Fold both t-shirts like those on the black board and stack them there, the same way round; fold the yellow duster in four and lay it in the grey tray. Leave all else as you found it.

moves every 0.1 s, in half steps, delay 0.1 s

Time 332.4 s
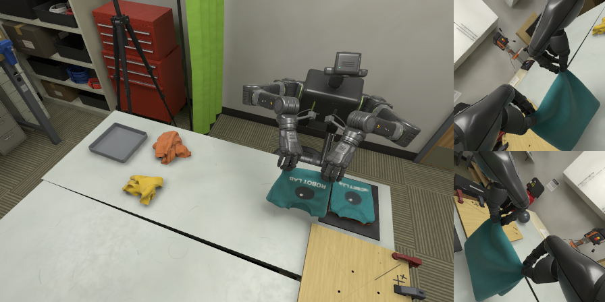C547 R567682405492597475519477405000t516537626i520551626m509552627r488547621l472549609e539672507 L599682395492597475570523567003t515464625i520445626m505446627r487453622l472451609e688673448

R547492490 L547494488e534500498
R557496489 L555496487
R561496487 L563496485
R563498487 L563498485
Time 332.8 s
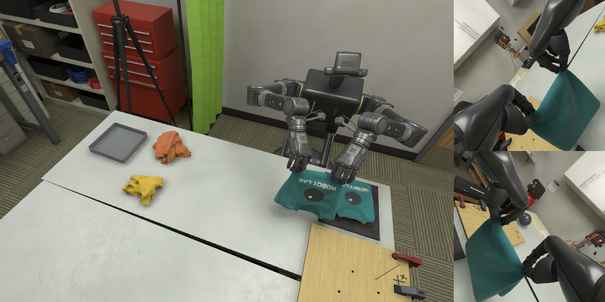C547 R576681403492597475519477405000t516537626i520551626m509552627r488547621l472549609e544671503 L608681393492596475570523567003t515464625i520445626m505446627r487453622l472451609e695674448

R561498487 L561498485500502500500
R561498487500502500500 L559498485
R561496487 L561498487
R561496487 L561498487
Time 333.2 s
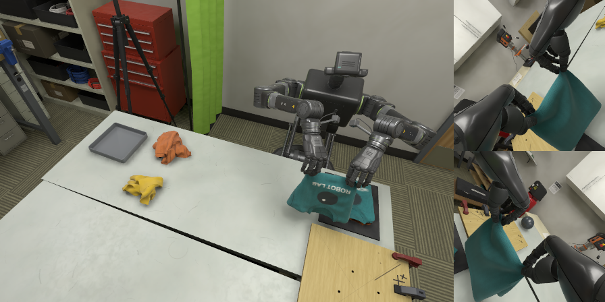C547 R588681399492597476519477404000t516537626i520551626m509552627r488547621l472549609e552669498 L620681389492596475571524567003t515464625i520445626m505446627r487453622l472451609e704676447

R559498487e545490480 L561496487502502498500
R559498487498502500500 L559496485e534502506
R559498489 L559498485
R561496489 L559496487
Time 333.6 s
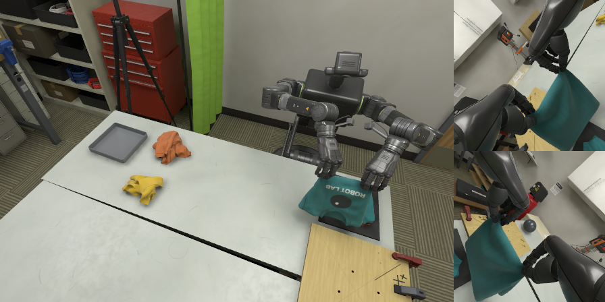C547 R600681396492597476518477404000t516537626i520551626m509552627r488547621l472549609e561667495 L632681386492597476571522566003t515464625i520445626m505446627r487453622l472451609e712678447

R559498487 L559498487500502500500
R557498487 L557498487
R547498490 L549498488
R536496496 L536496494
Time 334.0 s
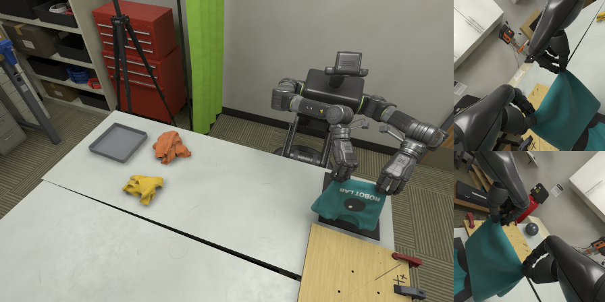C547 R612681393492597475518477404000t516537626i520551626m509552627r488547621l472549609e571667491 L643681382492597476572523566003t515464625i520445626m505446627r487453622l472451609e720679449

R528496497 L528496495
R526496497 L526496497
R528498497 L528498495
R528498497 L530498495
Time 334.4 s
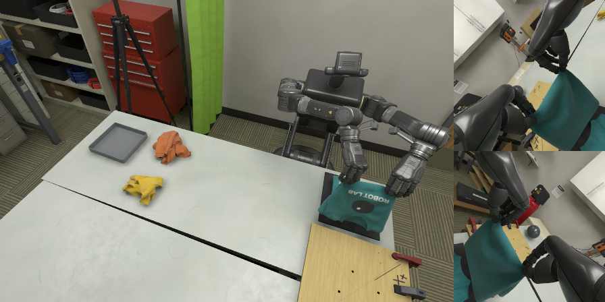C547 R618681391492597475518477404000t516537626i520551626m509552627r488547621l472549609e577666489 L650681381492597476572522566003t515464625i520445626m505446627r487453622l472451609e723680449

R528498497 L528498495
R524498497 L526496497
R516498499 L516496499
L506496502
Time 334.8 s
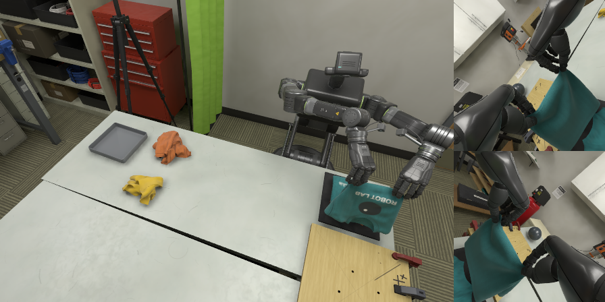C547 R624681390492597475518477404000t516537626i520551626m509552627r488547621l472549609e583666488 L656681379492597476572523566003t515464625i520445626m505446627r487453622l472451609e726681450

hold
hold
hold
hold
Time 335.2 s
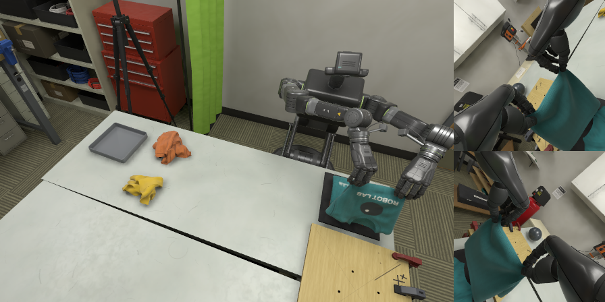C547 R625681389492597475518477404000t516537626i520551626m509552627r488547621l472549609e584667488 L657681379492597476572522566003t515464625i520445626m505446627r487453622l472451609e726682450

hold
hold
R498496504 L498496504
R496496506 L496496504
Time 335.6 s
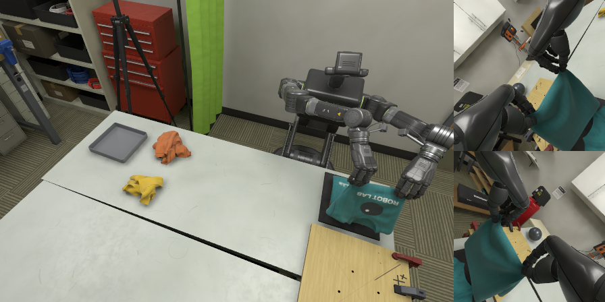C547 R625681389492597475518477404000t516537626i520551626m509552627r488547621l472549609e584667488 L657681379492597476572522566003t515464625i520445626m505446627r487453622l472451609e726682450

R496496506
hold
hold
hold
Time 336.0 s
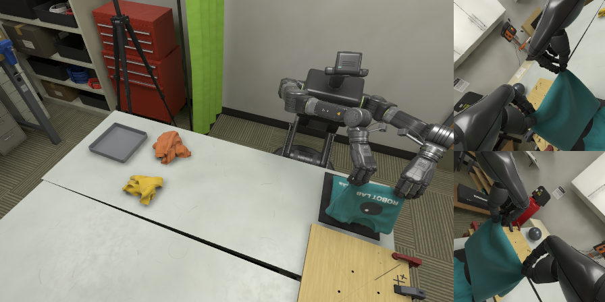C547 R625681390492597475518477404000t516537626i520551626m509552627r488547621l472549609e584666488 L656681379492597476572522566003t515464625i520445626m505446627r487453622l472451609e726681450

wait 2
R498512508500502500500 L496510506
R496526510 L496526508498502500500e512514501
R493536512500504500500e476512499 L496536508e518520503
R495536512e476510499 L496536508500502500500e516520503
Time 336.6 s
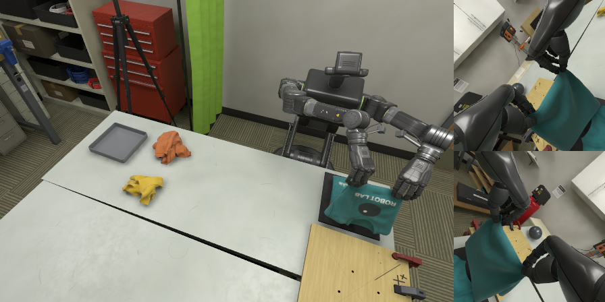C547 R624685390491597475517477404000t516537626i520551626m509552627r488547621l472549609e582668488 L656685380492597475572523565003t516464625i520446626m505446627r487453622l472451609e727683450

R497534514500502500500 L494534510500502500500
R495534514500502500500 L496534510500504500500
R497528514 L499528512
R501522516500502500500 L501522514
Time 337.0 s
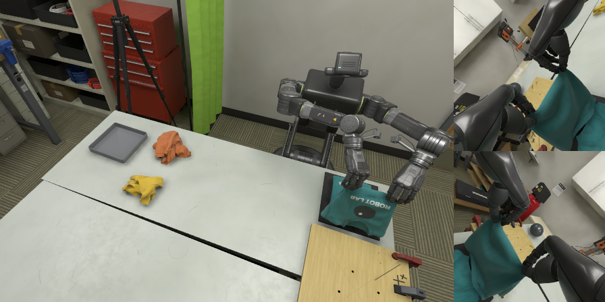C547 R624692392491596475515477404000t516537626i520551626m509552627r488547621l472549609e576669488 L655692381491597475573523564003t516464625i520445626m505446627r487453622l472451609e731686451

R503518518 L503516516498502502500
R505516520498502500500 L503516518
R503516520 L503516518
R503516520498502500500 L503516518498502500500
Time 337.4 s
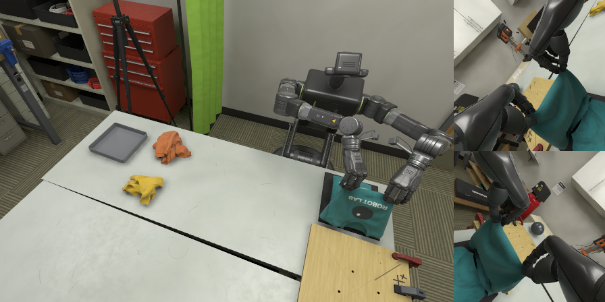C547 R625696395490596475514476404000t516537626i520551626m509552627r488547621l472549609e573671488 L656696383490596475574524563003t516464625i520445626m505446627r487453622l472451609e734690452

R505514524 L505514522
R509510530498500502500 L509510528498500500500
R510508535498500502500 L510506535498500502500
R510506537496500502500e486494507 L510506537496500502500
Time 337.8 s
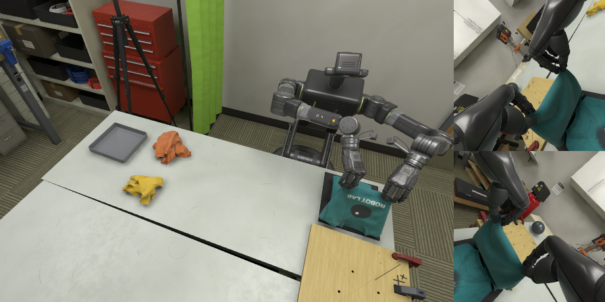C547 R626699400490596474514475404000t516537626i520551626m509552627r488547621l472549609e570671489 L657699388490596473574525562003t516464625i520445626m505446627r487453622l472451609e738692454

R510508537e488492507 L510508537
R510508535496500502500 L510508535498500500500
R510510535 L510510535498500500500
R508512534 L510512533
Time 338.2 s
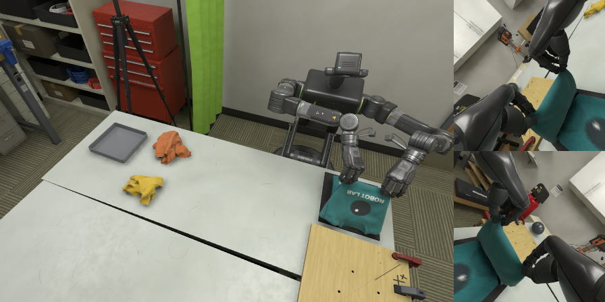C547 R629701406489595471514473405000t516537626i520551626m509552627r488547621l472549609e567670491 L660701394489595471574527562003t516464625i520445626m505446627r487453622l472451609e744694457

R508514532498500500500 L508512532498500502500e525504519
R508514532 L508512532498500502500
R510514533498500502500 L508512534
R508512534498500502500 L510514533498500500500
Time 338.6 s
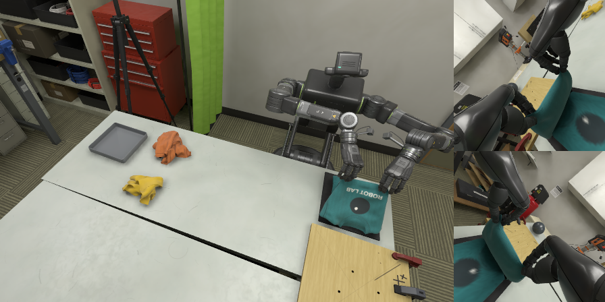C547 R631704412489595470514471405000t516537626i520551626m509552627r488547621l472549609e565669492 L662704400488595470574529561003t516463625i520445626m505446627r487453622l472451609e750695461

R508514532 L510514533
R509512530498500500500 L509512530498500500500
R505508522 L505508522498500500500
hold
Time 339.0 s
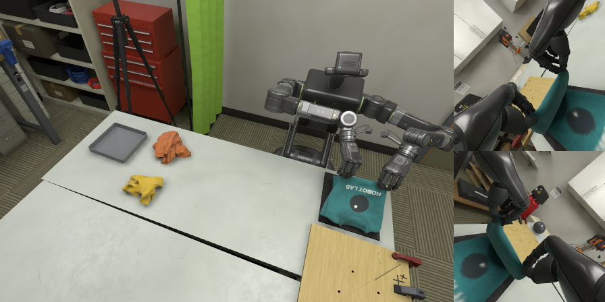C547 R633707418488594468514470406000t516537626i520551626m509552627r488547621l472549609e563670492 L664707406488594468574530561003t516463625i520445626m505446627r487453622l472451609e754696465

hold
hold
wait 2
R502496502
hold
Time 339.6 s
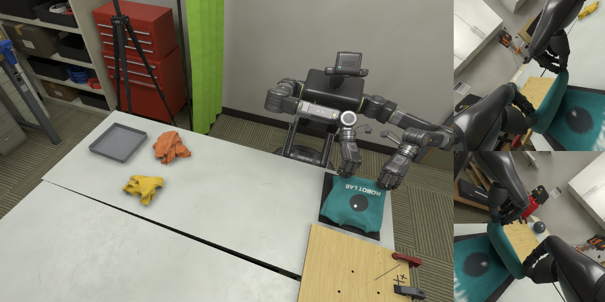C547 R633707418488594469514470406000t516537626i520551626m509552627r488547621l472549609e563670492 L664707406488594468574530561003t516463625i520445626m505446627r487453622l472451609e755697466

hold
hold
R501506512498500500500 L503506512
R505514524 L507514524498500500500
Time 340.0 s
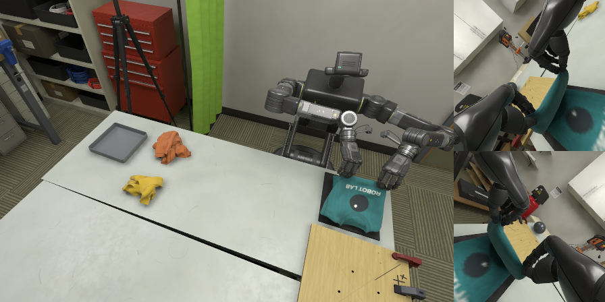C547 R633707418488594469514470406000t516537626i520551626m509552627r488547621l472549609e564670492 L664707406488594468574530561003t516463625i520445626m505446627r487453622l472451609e755697466

R509522530496500502500e500500500 L509520530
R509520530 L509520530496500502500
R509522530 L509522530
R509522530498500500500 L511522531
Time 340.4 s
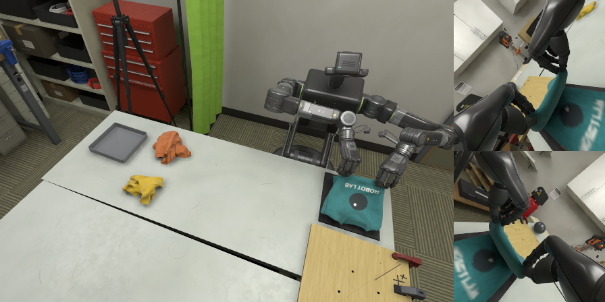C547 R635711423487593466514468406000t516537626i520551626m509552627r488547621l472549609e563670492 L666712411487593466573532560003t516463625i520445626m505446627r487453622l472451609e758698469

R509522530 L509520530498502500500
R509522530498500502500 L509522528
R509522526498500502500 L507522528498500502500
R507522524 L507524524
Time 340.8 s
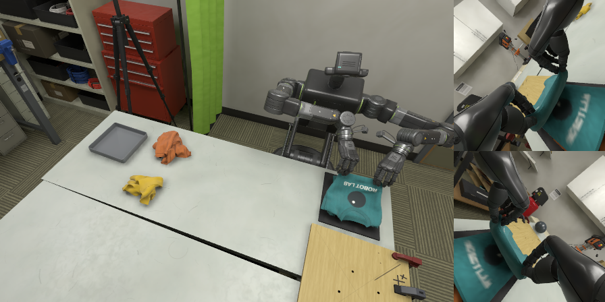C547 R637716429487593465514467407000t516537626i520551626m509552627r488547621l472549609e563671492 L668716416487593465574533559003t516463625i520445626m505446627r487453622l472451609e763699474

R505524522498500500500 L507522524498500502500
R507524524498500500500 L507522522
R507524524496500502500e508506494 L507522524498500500500
R507522524e510504494 L507522524496500500500
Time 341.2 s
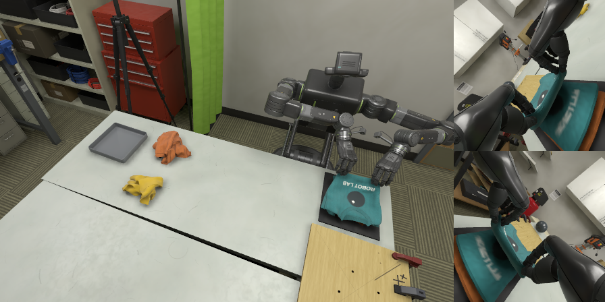C547 R638721433486592464514466407000t516537626i520551626m509552627r488547621l472549609e564673491 L669721421486592464573534559003t516463625i520445626m505446627r487453622l472451609e766700479

R507522524e512504495 L507524524
R507522522498500500500 L505522522
R505520518 L505520518498500500500
R503520514 L503518514
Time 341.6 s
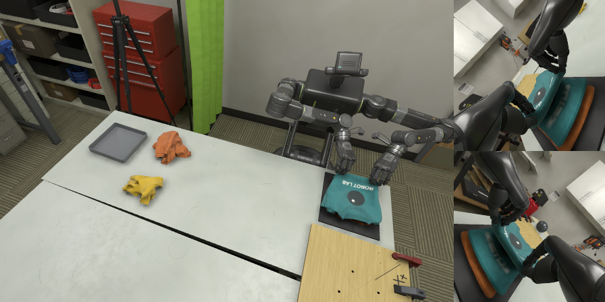C547 R640726437486591462515464408000t516537626i520551626m509552627r488547621l472549609e566674490 L671726425485591462573536558003t516463625i520445626m505446627r487453622l472451609e769701483

R501516512 L503516512
R501516512498500502500 L501514512500500502500
R501516512 L501516512
R504516510 L502516510
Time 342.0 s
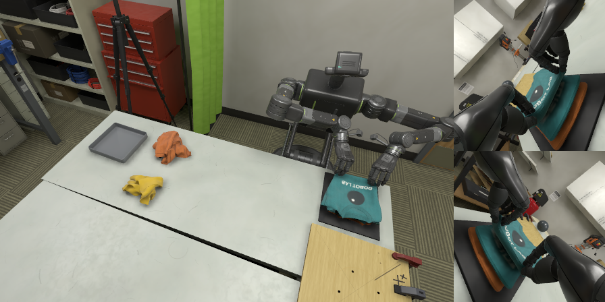C547 R641730439485591461515464408000t516537626i520551626m509552627r488547621l472549609e566676489 L672730427485591462573537558003t516463625i520445626m505446627r487453622l472451609e770701486

R502516510 L502516510498500500500
R501516512 L502516510
R501516512498500500500 L501516512
R504514510 L501514512
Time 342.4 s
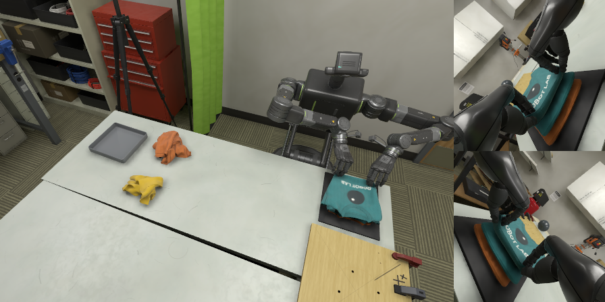C547 R641733440485591461515463408000t516537626i520551626m509552627r488547621l472549609e567678488 L672734428485591461573537558003t516463625i520445626m505446627r487453622l472451609e771701488

R502510508 L502508508
Re502494500
hold
hold
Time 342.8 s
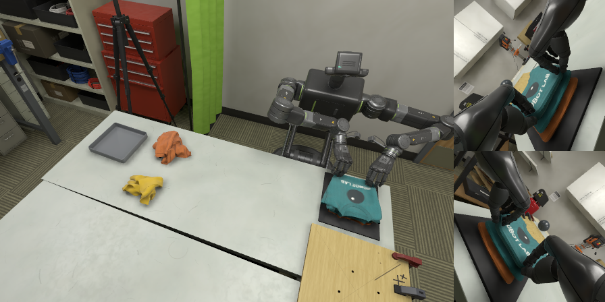C547 R642735441485591461515463408000t516537626i520551626m509552627r488547621l472549609e568679487 L673735429485591461573537558003t516463625i520445626m505446627r487453622l472451609e772701489

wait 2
R500498504 L500500506
R500500506 L500500508
R500502506500498500500 L502502510500498500500
R500502506 L502502508
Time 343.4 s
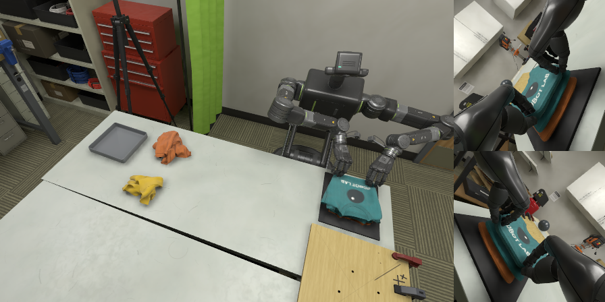C547 R642736442485591461515463408000t516537626i520551626m509552627r488547621l472549609e569679487 L673735430485591461572537558003t516463625i520445626m505446627r487453622l472451609e772701489

R500500506500498500500 L502502508500498500500
R500500508 L500502508
L500502508
hold
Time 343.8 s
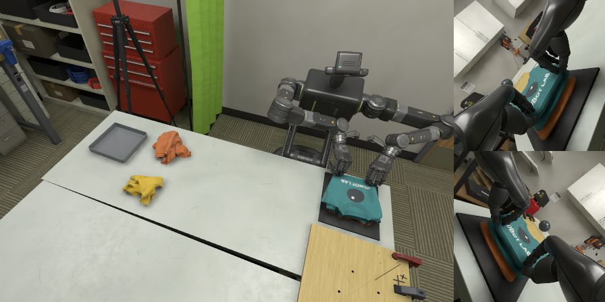C547 R642736443485591460516463409000t516537626i520551626m509552627r488547621l472549609e568679487 L673736431485591460572538559003t516463625i520445626m505446627r487453622l472451609e772701490

hold
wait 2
R500498504m496488494 L500500504
R500496504t502529487i500489496m496493496r499504501l499504501 L500498506t502474488i500514494m499507495r500496500l499496501
R500496506t500507495i501504500m498505498r499514501l498513501 Lt500494496i500498498m499494498r500490500l498486501
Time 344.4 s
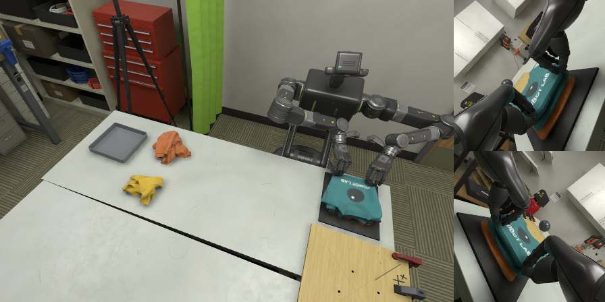C547 R642736443485591461516463409000t516537626i520552626m506552627r488548621l472549609e568679487 L673736431485591460572538559003t516463625i520445626m505446627r487453622l472451609e773701490

R500494506t499487499i501516500m499515499r499526502l499520501 L502496506t499512499i500487500m499488499r500480501l499480501
R500494506t499483499i500519500m499518499r500518500l500518500 L502496506t499517500i499488499m500485499r500479500l501480499
R500494506t499481500i499518498m499516499r501510499l501510499 L500494506t499518500i500485499m500487499r501486499l502488499
Rt500492500i500509499m500508500r501503499l502507499 L500494506t500508501i500492500m500493500r500493499l501494499
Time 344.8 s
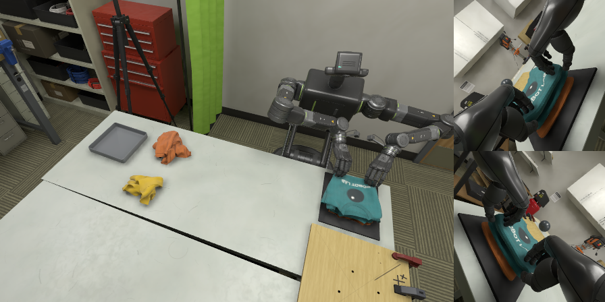C547 R642736443485591461516463409027t515525624i521567626m504568626r487570623l471569610e568679487 L673736432485591461572537559027t515474624i521433625m504432625r487432622l472430610e773701491

R500496504t500499500m500502500l501504499 Lt500502500i500497500m500498500
R500494506 L500494506
R502494506 Lt500499500
R502496506 L500494506
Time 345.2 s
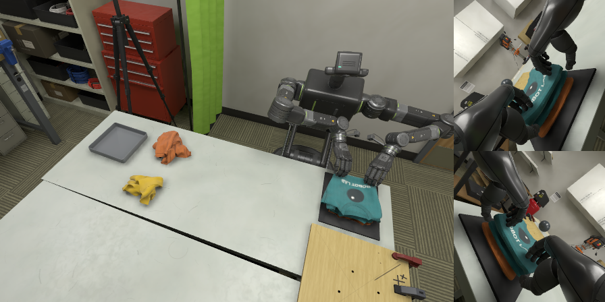C547 R642735444485591461516463409036t515521624i521572626m504572625r488572622l472574609e569679487 L674735433485591461572537559036t515479624i521428625m504428625r487428621l472426609e773700491

R500496506 L500494506
R500496506 L500494506
R500494506 L500494504
R500488506502498498500 L502488504502498498500
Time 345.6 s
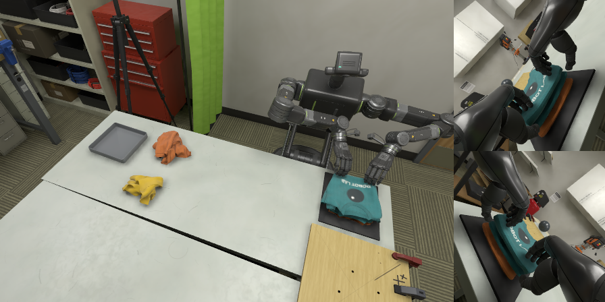C547 R643735445485591461516463409035t515522624i521572626m504572625r488572622l472574609e569678487 L674735433485591461572537559036t515479624i521428625m504428625r487428621l472426609e773700492

R498480508506498498500 L504480504506498496500
R496474508508500496500 L504474506508500496500
R496474510508500496500 L506474506508500496500
R496476510508500496500 L506474506508500498500
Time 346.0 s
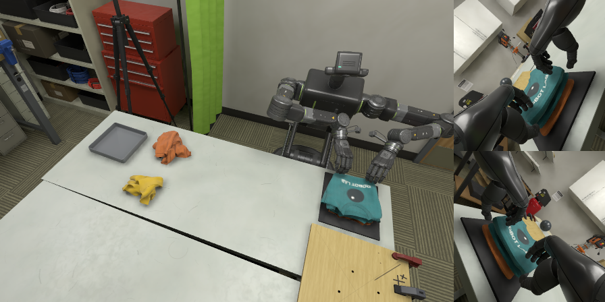C547 R642731446487592464516466407035t515522624i521572626m504572625r488572622l472574609e567677488 L675731434487592464572534561036t515479624i521428625m504428625r487428621l472426609e773700491

R496476510508500496500 L506476504508500498500
R496474508508500496500 L504474504508500496500
R494472506508500498500e490482509 L504474502508500496500
R482464499514500497500e479482515 L500462494512500495500
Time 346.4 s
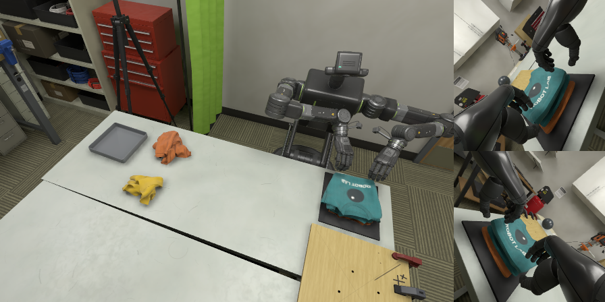C547 R642727448489595469516471406035t515522624i521572626m504572625r488572622l472574609e565675490 L676727435489595469573529562036t515479624i521428625m504428625r487428621l472426609e773699491

R470454491518500495500e465480522 L497454484518500493500
R461448486520502491500e459488524 L491446476522500493500
R461444486520500491500 L489446475522500493500
R463446486522500491500 L491446476520500491500e461484440
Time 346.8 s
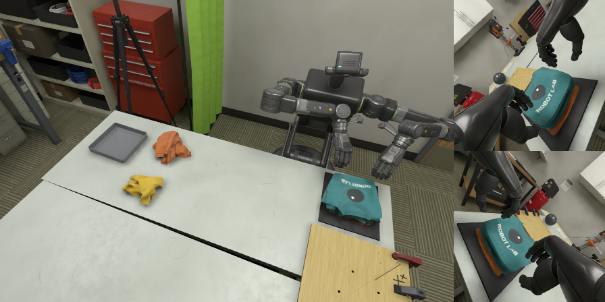C547 R636719446493598481514482403035t515522624i521572626m504572625r488572622l472574609e559672494 L676719432493598481573518565036t515479624i521428625m504428625r487428621l472426609e769699483

R463444484522500493500 L493444476520500491500
R463448486522500493500 L493444476520500491500
R465450488518500493500 L493450478520500493500
R476466493512500495500 L493466488
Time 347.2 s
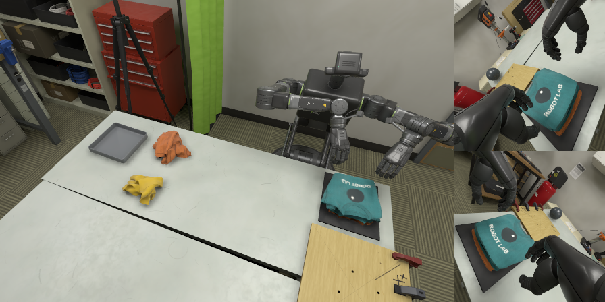C547 R630709444498600496514497401035t515522624i521572626m504572625r488572622l472574609e553670497 L675709427498600496574504567036t515479624i521428625m504428625r487428621l472426609e761695472

L496484496506500498500
hold
hold
hold
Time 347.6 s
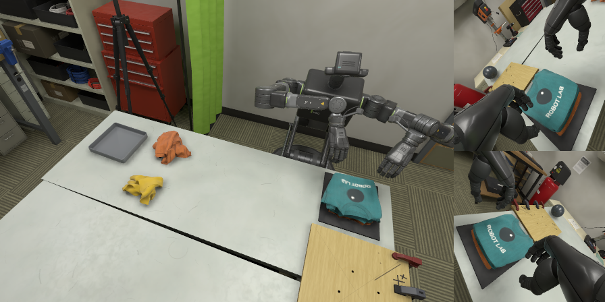C547 R628706443500600500514500401035t515522624i521572626m504572625r488572622l472574609e552670498 L674706426500600500574500567036t515479624i521428625m504428625r487428621l472426609e757694468

hold
hold
R498498502
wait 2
R470506493500490500500
R443512481500478500500
R421518474500470500500
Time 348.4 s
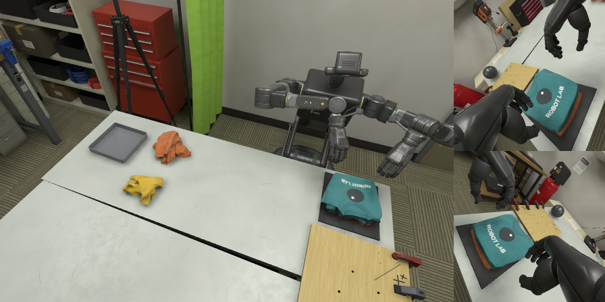C547 R626706442500600500516500401035t515522624i521572626m504572625r488572622l472574609e550671499 L674706426500600500574500567036t515479624i521428625m504428625r487428621l472426609e757694468

R423518472500470498500e447538527 L496498502
R427518472500470498500e453540526
R429516474500472500500e461538522
R427516474500472500500e467540518
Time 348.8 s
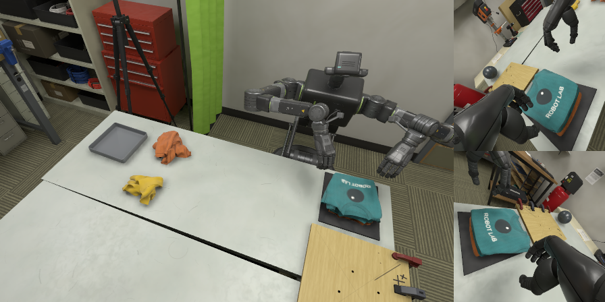C547 R611710437500600500535500406035t515522624i521572626m504572625r488572622l472574609e539679504 L674706426500600500574500567036t515479624i521428625m504428625r487428621l472426609e757694468

R427518472498472500500
R440526463498476500500
R454536454500482500500
R467542444500486500500
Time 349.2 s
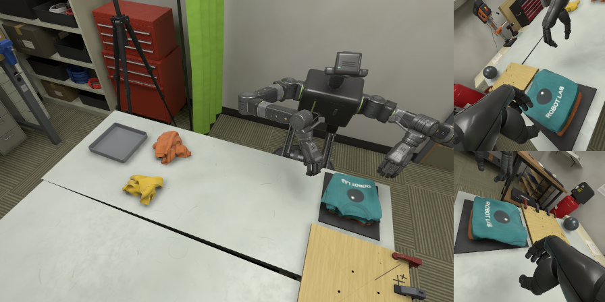C547 R598714431500600500552500414035t515522624i521572626m504572625r488572622l472574609e534686507 L674706426500600500574500567036t515479624i521428625m504428625r487428621l472426609e757694468

R469544444500488500500
R467542444498488500500
R465542446498488500500
R465542446498488500500e529522471
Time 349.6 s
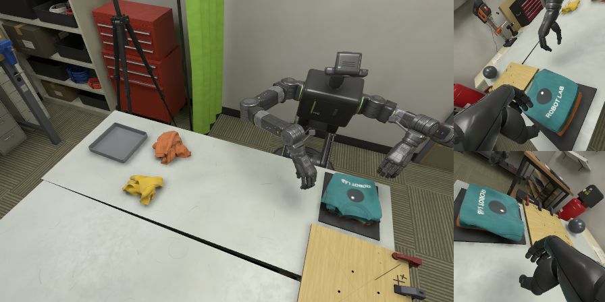C547 R591723420500600500559500419035t515522624i521572626m504572625r488572622l472574609e537693503 L674706426500600500574500567036t515479624i521428625m504428625r487428621l472426609e757694468

R468540448500488502500
R480524467
R491510490498496500500
hold
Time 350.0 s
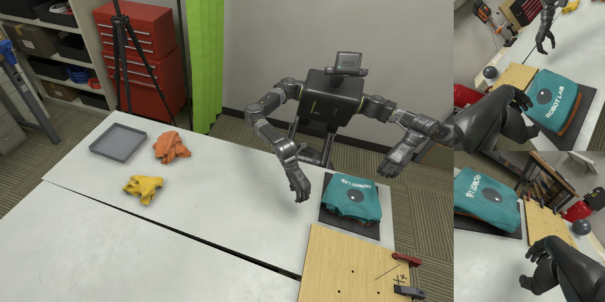C547 R586731410500600501565501424035t515522624i521572626m504572625r488572622l472574609e543697498 L674706426500600500574500567036t515479624i521428625m504428625r487428621l472426609e757694468

hold
R500498502
R511492511500506500500t500503500i500498500m500499500r500498500l500498500 Lt500499500r500502500l500502500
R533480530500512500500t501510498i500494499m500497499 Lt501491499i500504500m500502500
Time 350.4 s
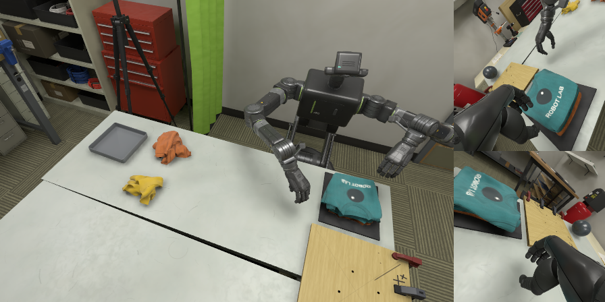C547 R585731410500600500566500425035t515522624i521572626m504572625r488572622l472574609e542697498 L674706426500600500574500567036t515479624i521428625m504428625r487428621l472426609e757694468

R550468548500516500500t500503500i500498500m500499500 Lt500498500i500502500
R557464557500518500500t501509498i500495499m500497499 Lt500494499i500503500
R557466555500520500500t500496501i500501500m500499500e489468511 Lt501486496i500508498m500505499
R559466553500520500500e496464508 Lt500502500i500501500m500501500
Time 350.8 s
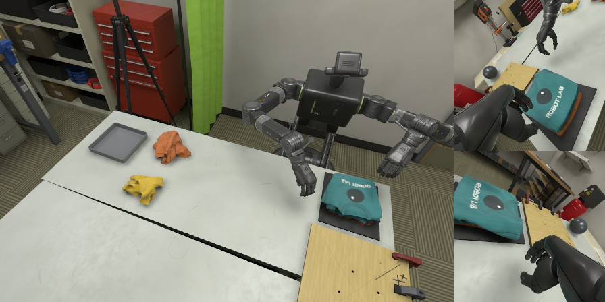C547 R593726417500600500558500419026t515528624i521568625m504570625r488570622l472572609e539694501 L674706426500600500574500567029t515474624i521430625m504429625r487430621l472428609e757694468

R557466553500520500500
R555464553500518500500 Li500496501
R560474551498518500500 L500504508496500500500
R566490543492516500500 L499518514490500502500
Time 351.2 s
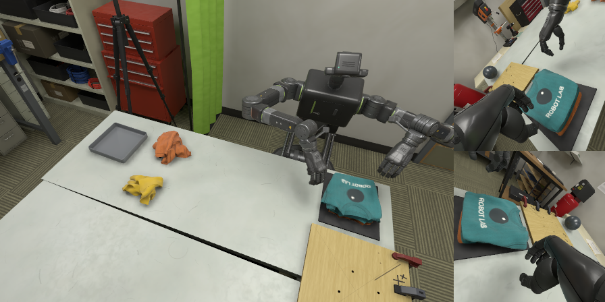C547 R605720427500600499547500412029t515525624i521569625m504569625r488570622l472572609e539687503 L674706426500600500574500567028t515475624i521432625m504431625r487430621l472428609e757694468

R568504537488516501500 L501530518486498503500
R570508535486516501500 L501534520486498505500
R570508535486516503500e535480478 L503534522486496505500
R572508536484516501500e543480474 L501534522486496505500
